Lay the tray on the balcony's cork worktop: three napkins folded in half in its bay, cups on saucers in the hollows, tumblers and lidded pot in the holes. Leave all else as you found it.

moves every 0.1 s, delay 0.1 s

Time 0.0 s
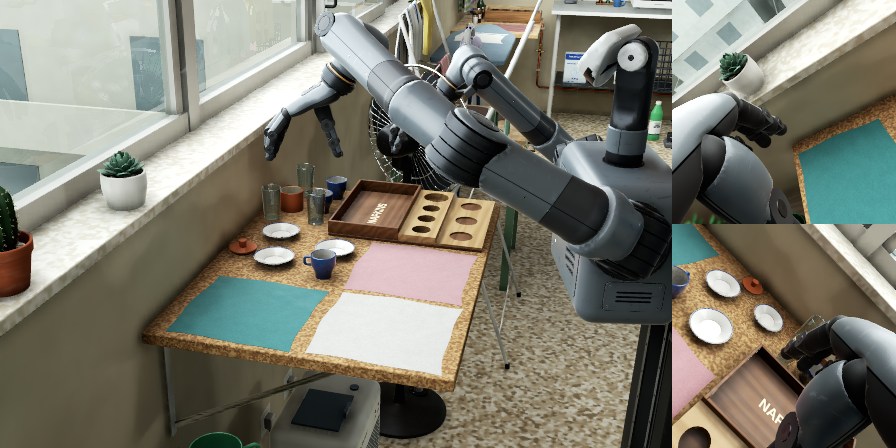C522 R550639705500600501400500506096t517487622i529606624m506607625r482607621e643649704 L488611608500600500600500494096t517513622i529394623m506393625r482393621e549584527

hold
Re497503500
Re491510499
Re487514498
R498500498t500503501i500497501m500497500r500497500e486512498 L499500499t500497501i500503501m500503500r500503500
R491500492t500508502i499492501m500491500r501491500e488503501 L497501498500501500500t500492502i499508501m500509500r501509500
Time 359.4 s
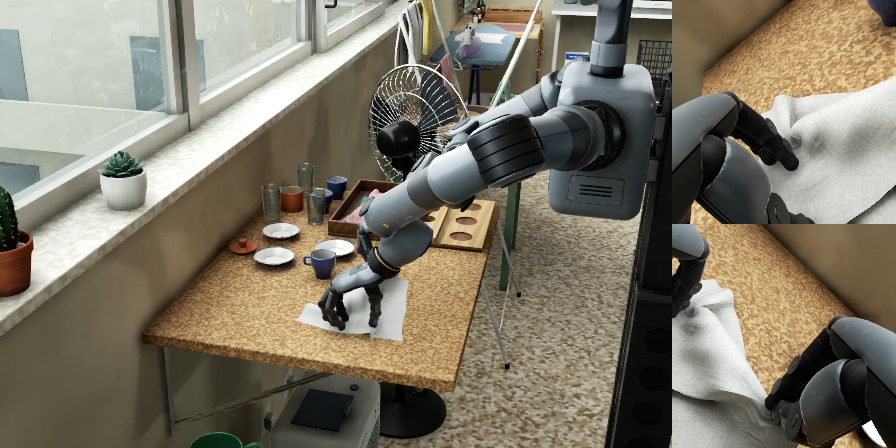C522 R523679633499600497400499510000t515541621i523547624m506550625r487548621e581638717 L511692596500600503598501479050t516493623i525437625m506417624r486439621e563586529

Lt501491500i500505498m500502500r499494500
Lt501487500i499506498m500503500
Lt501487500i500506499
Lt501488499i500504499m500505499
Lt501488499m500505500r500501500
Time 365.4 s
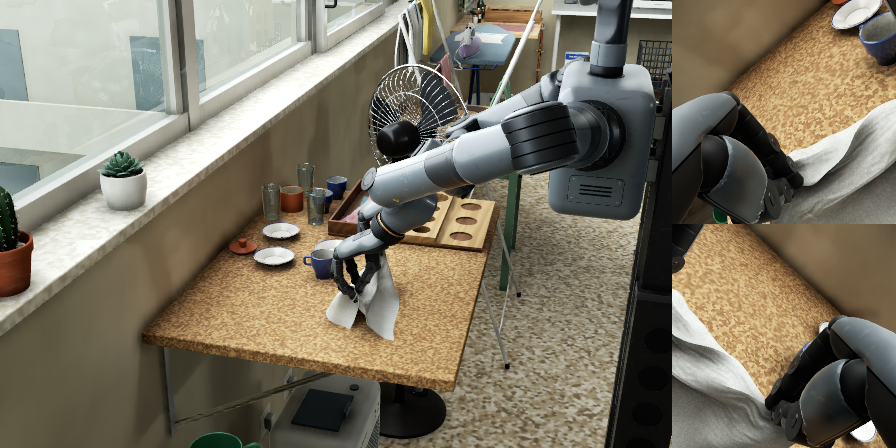C522 R523672635500600497401500514000t515541621i523547624m506550625r487548621e580637717 L513675597501600502596500471000t513458620i523456623m506443622r487453621e574579524

L500499500
hold
hold
R501493500 L500492501
R501485501 L500483501500501500500
R501477504500501500500 L501474503500503501500
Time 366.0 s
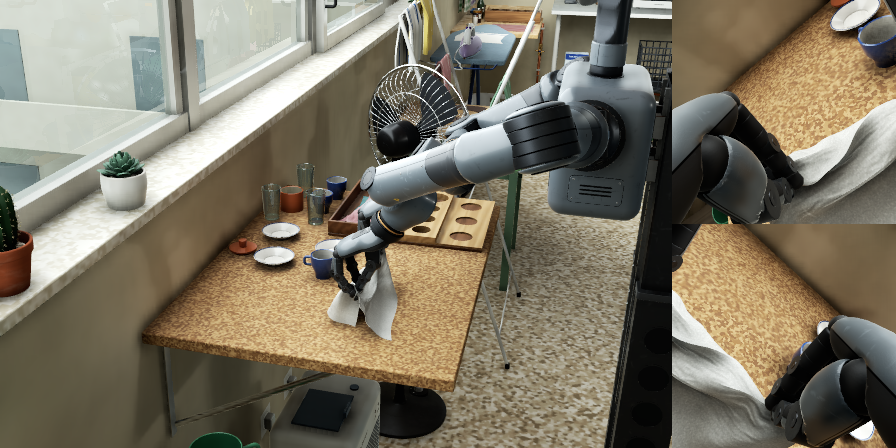C522 R523670635500600497401500515000t515541621i523547624m506550625r487548621e580636717 L513672597501600502596499471000t513458620i523456623m506443622r487453621e576578523

R502474507501502500500e495490503 L502470506500503501500
R503474510 L503471510500503500500
R503478513500501500500 L504476512500503500500
R504481517500501500500 L505480516
R506483521 L506483521
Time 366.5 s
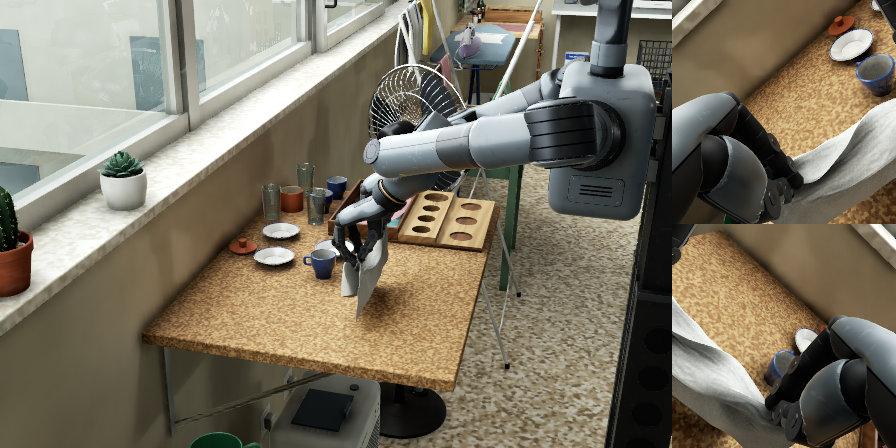C522 R524657640499600497402500517000t515541621i523547624m506550625r487548621e579633721 L514658602500600502594500466000t513458620i523456623m506443622r487453621e580576522

R508485526 L507485527
R509487531 L508487531
R509490533e516496527 L509490533500501500500
R509493533 L510493533e474495517
R509496531 L510496532
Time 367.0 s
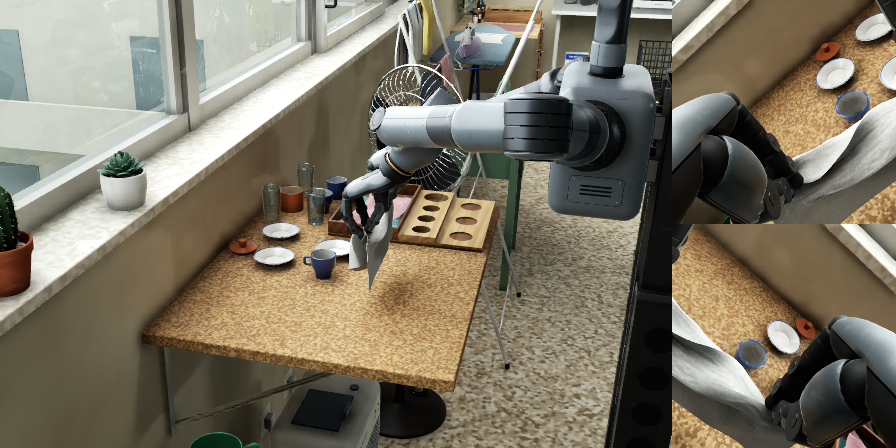C522 R528650655499600498402499518000t515541621i523547624m506550625r487548621e587631734 L518651617500600502594500465000t513458620i523456623m506443622r487453621e568575528

R509498530 L509498531
R508499530 L509499530
R508499530 L509499530
R509500530 L509499530
R509500530 L509499531
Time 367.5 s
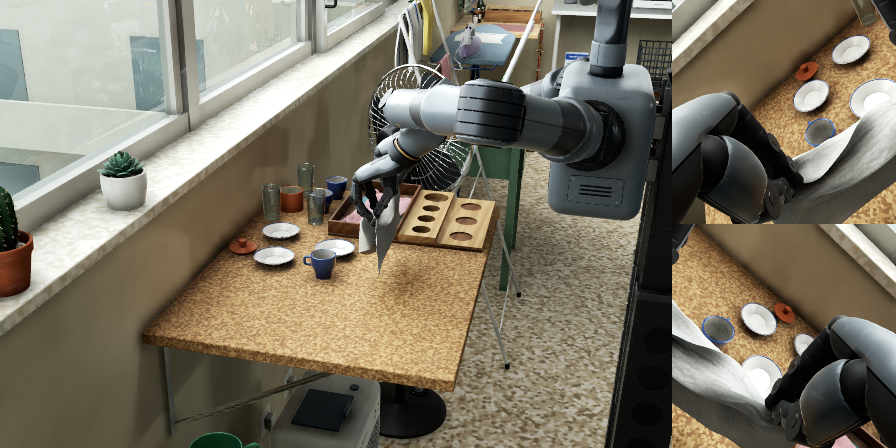C522 R532649670499600498402500518000t515541621i523547624m506550625r487548621e597631744 L522650632500600502594500465000t513458620i523456623m506443622r487453621e557574538

R509499531 L509499531e478497530
R508499531 L509500531e479498531
R509500531 L509500531e481499532
R509500530e533510507 L509500531e483499533
R509499529e532537491 L509500530
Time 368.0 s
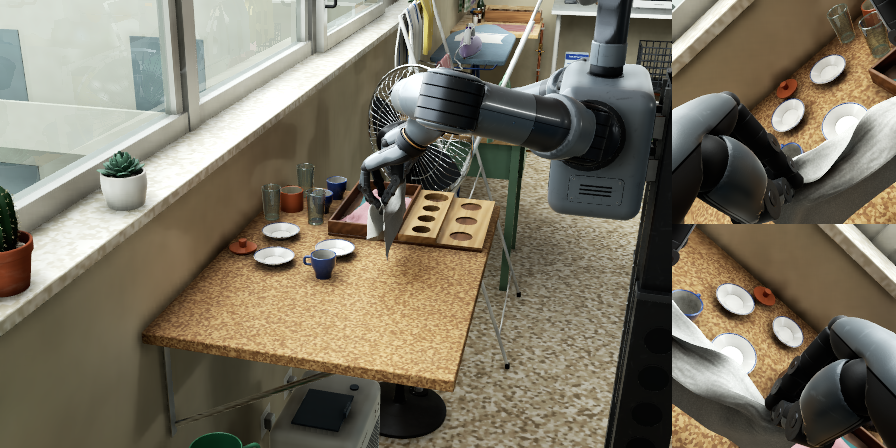C522 R537649687499600498402499517000t515541621i523547624m506550625r487548621e613628754 L527650649500600502594500465000t513458620i523456623m506443622r487453621e544573554

R508499530e529549479 L509499530
R508500531e526545476 L509499530
R508501531500501499500e523535479 L509500531
R509501531e521524484 L509500530
R509500531e521515490 L509500531
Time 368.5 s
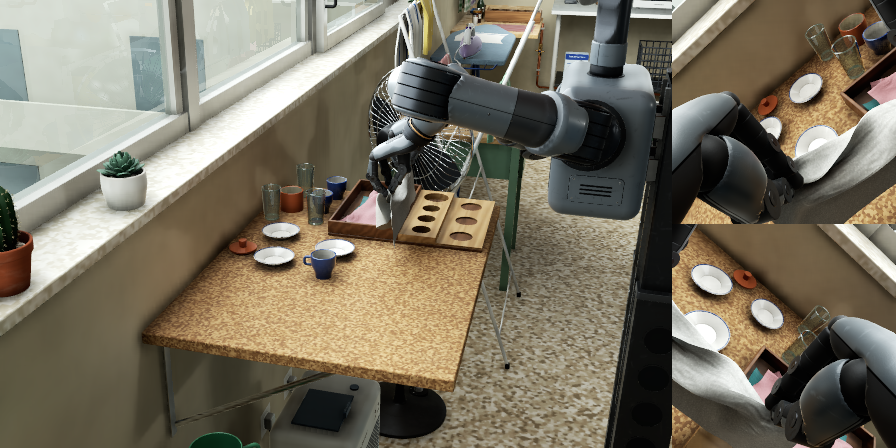C522 R542649705500600497402500518000t515541621i523547624m506550626r487548621e631650744 L532650667500600502594500465000t513458620i523456623m506443622r487453621e537574576

R509500530e521507495 L509500530
R510500529e521503499 L510500529
R511501529e523501501 L512500529
R512501529 L513501528
R513501528 L514502528
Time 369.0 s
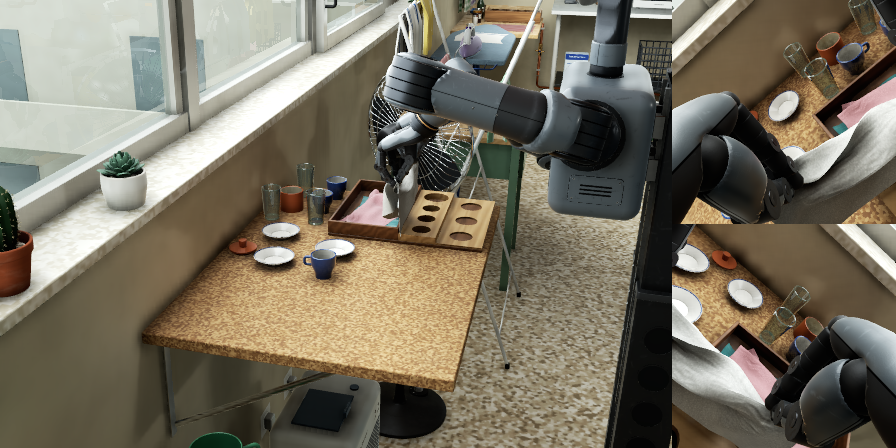C522 R547649722500600498402500518000t515541621i523547624m506550625r487548621e643652743 L537650684500600502594500465000t513458620i523456623m506443622r487453621e536576594

R514501528500500501500 L514502528
R515502528 L515502528
R516502527 L516502527
R515502524 L515502525
R513502521 L513502521
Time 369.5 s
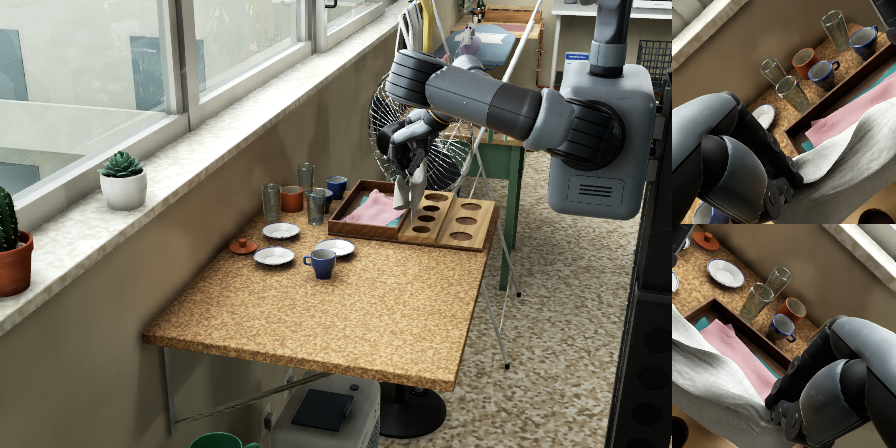C522 R555650737499600498402500518000t515541621i523547624m506550625r487548621e655653741 L545651699500600502594501465000t513458620i523456623m506443622r487453621e538578610

R509502516 L509501515
R506501510 L506501510
R503500505 L503500505
hold
hold
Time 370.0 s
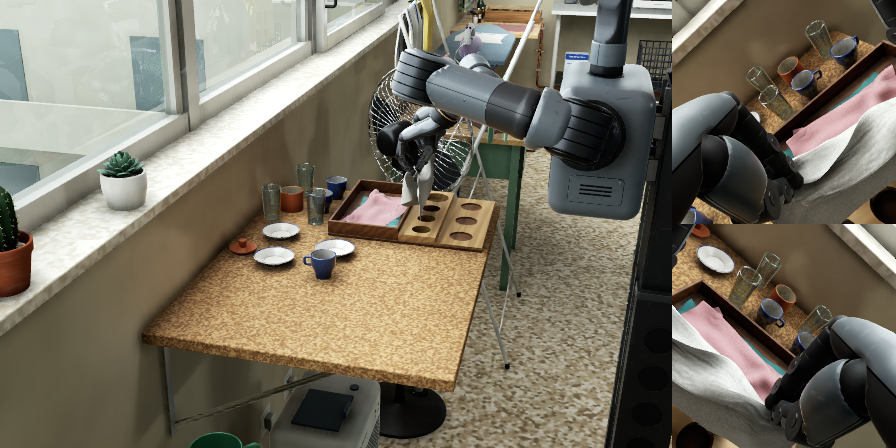C522 R559651744499600498402500518000t515541621i523547624m506550625r487548621e658653740 L549652705500600502594501465000t513458620i523456623m506443622r487453621e540579616

R500500499
hold
L500500500500500499500
hold
hold
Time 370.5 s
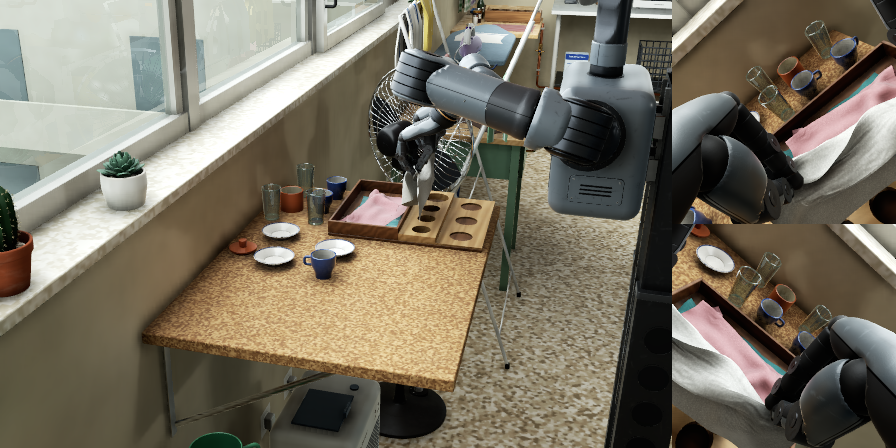C522 R559651744499600498402500518000t515541621i523547624m506550625r487548621e658653740 L549652705501600502594500465000t513458620i523456623m506443622r487453621e540579615

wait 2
R501501500 L502501500
R503502501 L503502500500499500500
R504504502500501500500 L504504499
R505505503499502500500 L505505499500499500500
R506505503 L506506499500499500500
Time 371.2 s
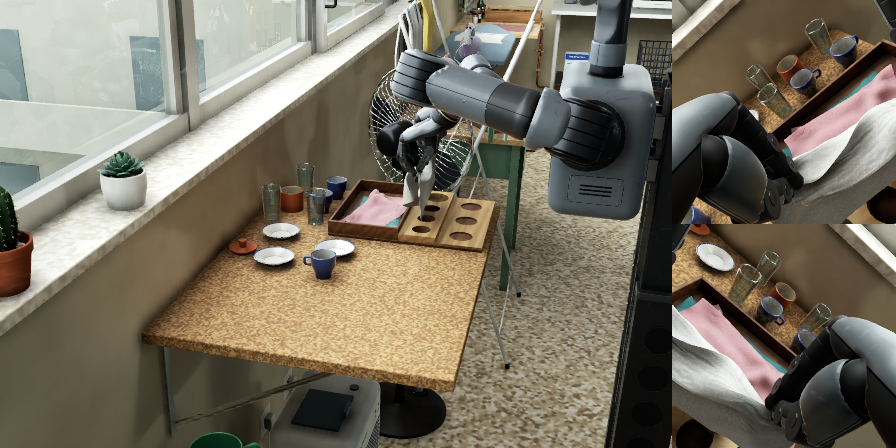C522 R560652744499600498402500519000t515541621i523547624m506550625r487548621e660653738 L550653705501600503594500466000t513458620i523456623m506443622r487453621e540579616

R506505502500501500500 L505505500500499500500
R506505502 L504505500500499500500
R505504502500501500500 L504504499
R503503501 L503503499500499500500
R502502501500501499500 L502502500
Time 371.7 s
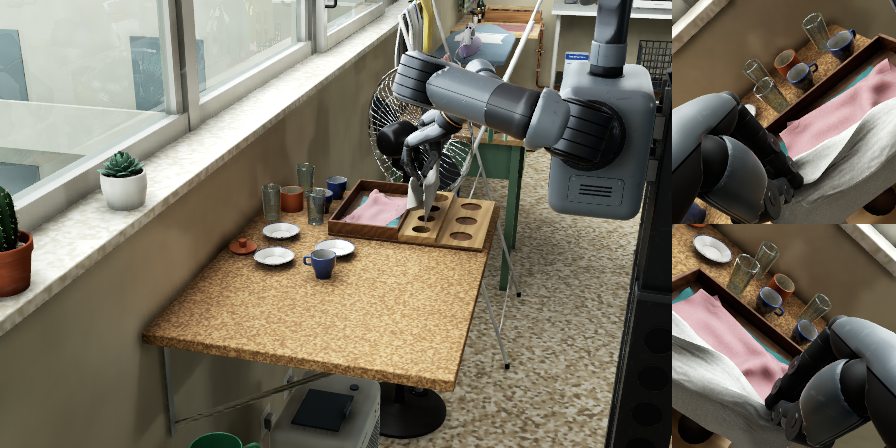C522 R563655746499600497402500521000t515541621i523547624m506550625r487548621e663654736 L552656705501600503595500468000t513458620i523456623m506443622r487453621e541580618

hold
R500500500500500500500
hold
hold
hold
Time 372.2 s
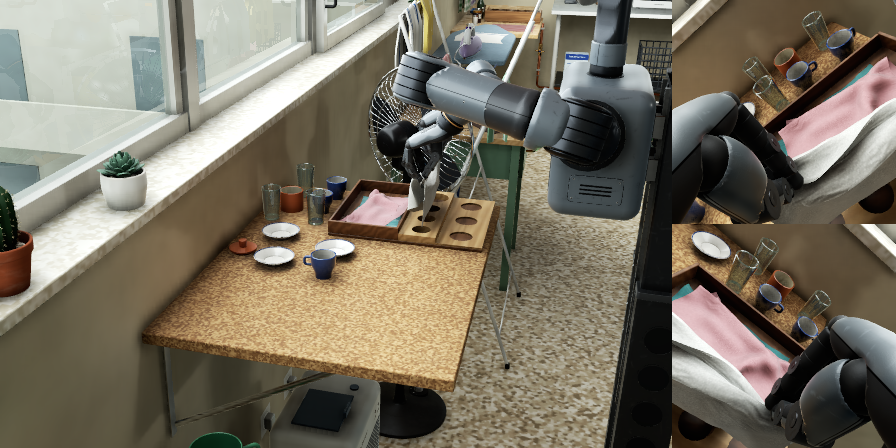C522 R563655746500600497402500521000t515541621i523547624m506550625r487548621e664654736 L553656705501600503595500468000t513458620i523456623m506443622r487453621e541580618

hold
hold
hold
R497496501 L498497501
R494492502 L495493502
R491489503 L490488504
